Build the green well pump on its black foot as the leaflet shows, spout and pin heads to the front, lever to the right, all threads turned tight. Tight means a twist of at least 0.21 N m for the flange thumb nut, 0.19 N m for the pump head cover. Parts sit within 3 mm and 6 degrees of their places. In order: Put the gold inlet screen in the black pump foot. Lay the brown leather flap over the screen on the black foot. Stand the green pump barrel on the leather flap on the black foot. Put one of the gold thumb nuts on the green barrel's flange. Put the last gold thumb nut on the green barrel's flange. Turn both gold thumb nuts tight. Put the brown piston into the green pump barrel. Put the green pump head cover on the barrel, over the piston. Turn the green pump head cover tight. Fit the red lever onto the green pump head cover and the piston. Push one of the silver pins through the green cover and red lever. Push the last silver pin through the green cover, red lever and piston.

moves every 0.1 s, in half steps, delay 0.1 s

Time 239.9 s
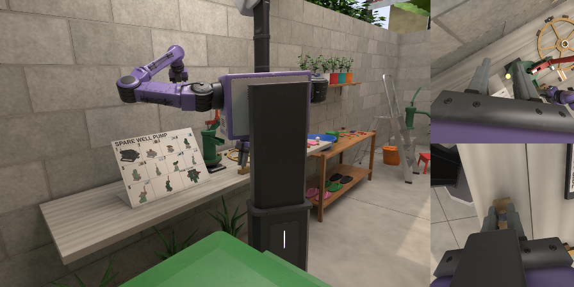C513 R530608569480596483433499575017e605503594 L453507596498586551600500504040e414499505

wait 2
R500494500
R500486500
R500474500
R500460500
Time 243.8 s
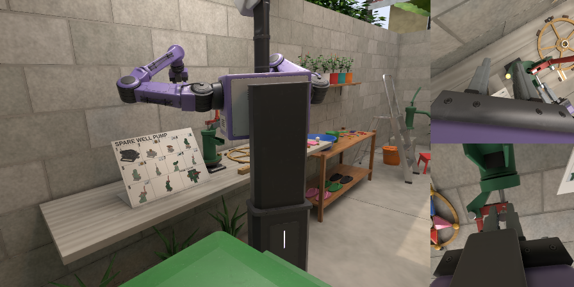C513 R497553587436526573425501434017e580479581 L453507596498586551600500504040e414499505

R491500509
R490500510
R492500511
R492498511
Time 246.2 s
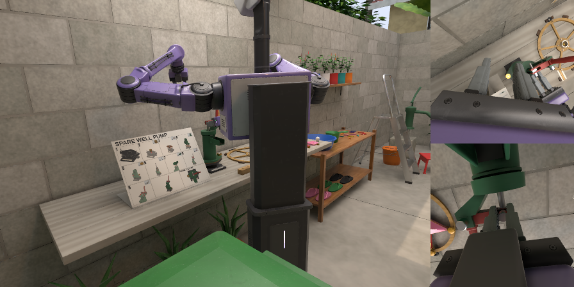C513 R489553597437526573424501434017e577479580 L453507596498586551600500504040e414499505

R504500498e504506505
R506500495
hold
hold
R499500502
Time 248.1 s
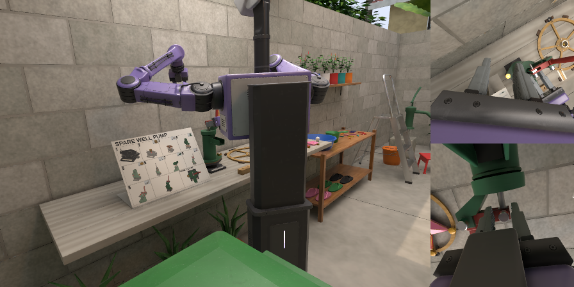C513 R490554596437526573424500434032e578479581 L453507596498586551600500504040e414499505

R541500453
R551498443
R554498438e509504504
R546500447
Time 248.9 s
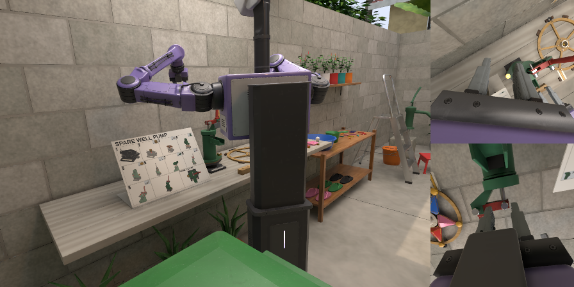C513 R501553582437526573425500434032e580479581 L453507596498586551600500504040e414499505

hold
hold
hold
hold
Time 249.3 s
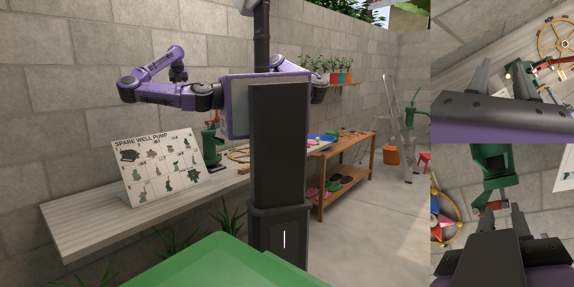C513 R501553582437526573424500434032e580479581 L453507596498586551600500504040e414499505

hold
hold
hold
hold
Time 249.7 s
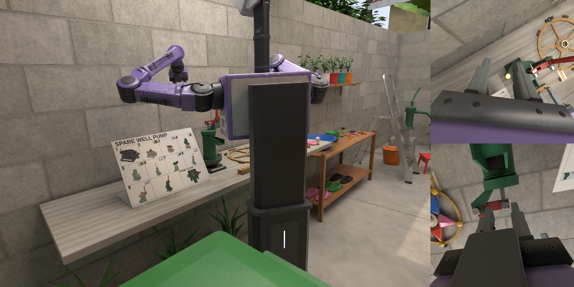C513 R501553582437526573424500435032e580479581 L453507596498586551600500504040e414499505

done
